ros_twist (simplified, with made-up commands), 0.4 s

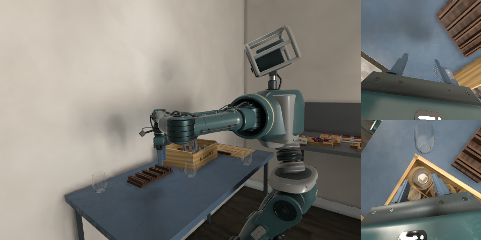R 476 58 916, -37 31 -88, 65 76 0, 57. L 401 369 959, 0 0 -100, 56 -83 -1, 64. Base. Camera -258 988 1281, 65 -75 -15, -76 -65 -4

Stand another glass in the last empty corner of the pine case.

right_twist: {linear: {x: 0.000, y: -0.001, z: -0.046}, angular: {x: 0.00, y: 0.00, z: 0.00}}
right_gripper: {position: 0.051}
left_twist: {linear: {x: 0.000, y: 0.000, z: 0.000}, angular: {x: 0.00, y: 0.00, z: 0.00}}
left_gripper: {position: 0.064}
cmd_vel: {linear: {x: 0.000, y: 0.000}, angular: {z: 0.000}}
